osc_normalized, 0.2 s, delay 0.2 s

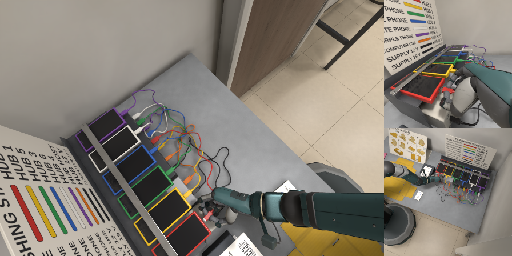R 488 531 113, -3 78 -63, 100 4 1, 1, tips 17 35 106, 20 58 108, 7 45 62. Base. Camera 541 499 719, 27 -16 -95, -64 -76 -5

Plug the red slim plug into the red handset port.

[0.000, 0.012, 0.005, 0.000, 0.000, 0.000, 0.99, 0.002, 0.018, -0.010, -0.001, -0.008, -0.010, 0.000, 0.000, 0.007, 0.000, 0.000, 0.000]
